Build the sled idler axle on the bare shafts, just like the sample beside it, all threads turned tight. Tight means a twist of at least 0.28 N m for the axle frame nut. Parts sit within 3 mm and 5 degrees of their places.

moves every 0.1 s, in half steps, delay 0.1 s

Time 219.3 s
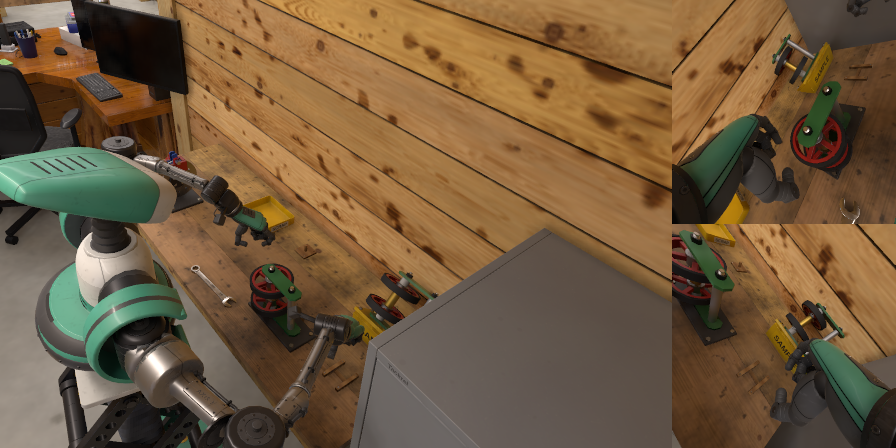C538 R521753450500600500542500591017t517525606i517570608m507543574r490540566l479539560e482691350 L454742535500600501401500490024t516480606i516426608m507456575r490460566l479461559e347691562

L453476551498500499500
L465482539
L479490523
L492496509
hold
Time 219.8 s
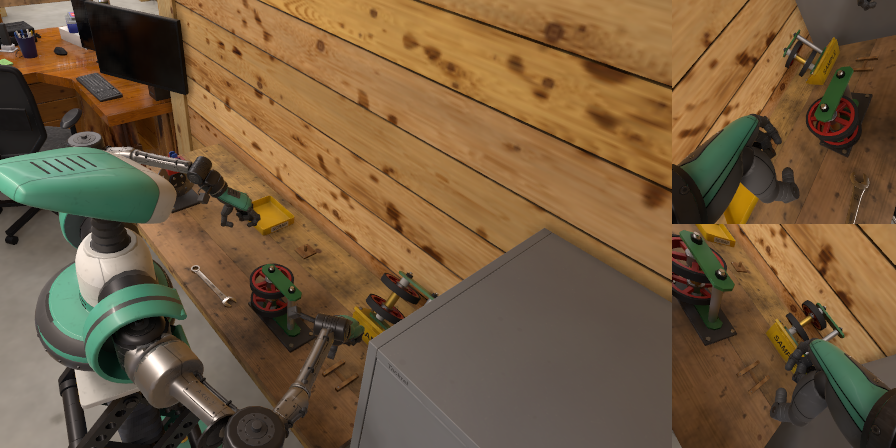C538 R521753450500600500542500591017t517525606i517570608m507543574r490540566l479539560e482691350 L444738545501600500401501490024t516480606i516426608m507456575r490460566l479461559e335688557

hold
hold
hold
hold
hold
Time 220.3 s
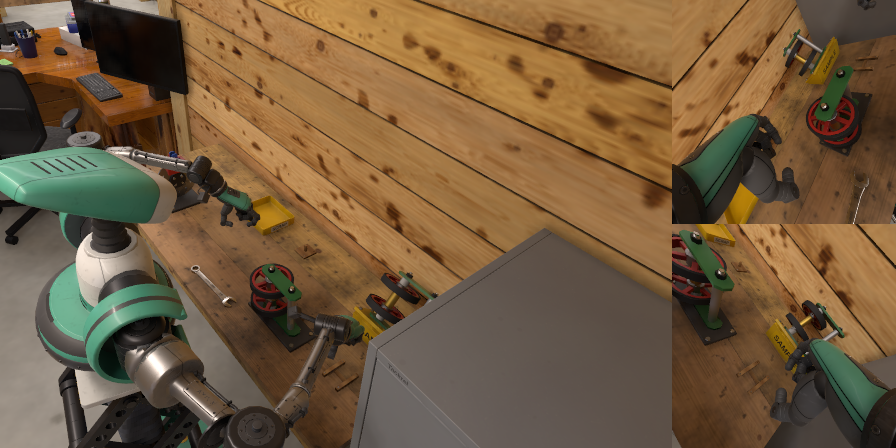C538 R521753450500600500542500591017t517525606i517570608m507543574r490540566l479539560e482691350 L444737545500600500401501490024t516480606i516426608m507456575r490460566l479461559e335688557

hold
hold
hold
hold
hold
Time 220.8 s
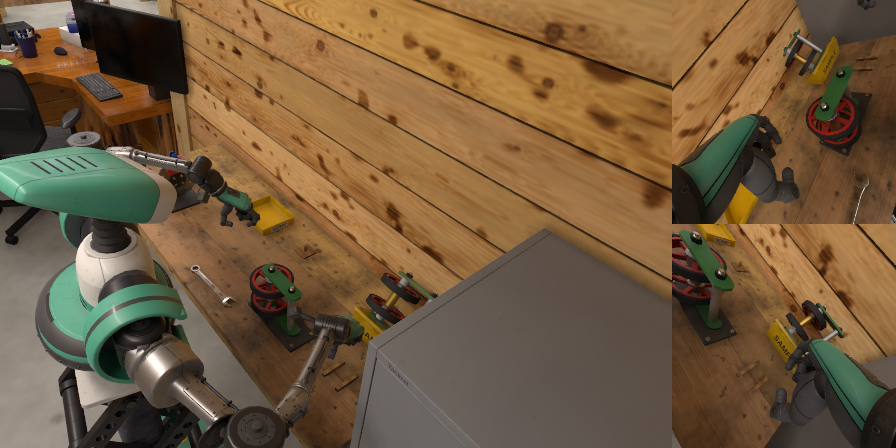C538 R521754450500600500542500591017t517525606i517570608m507543574r490540566l479539560e482691350 L444738545500600500401500490024t516480606i516426608m507456575r490460566l479461559e335688557

done
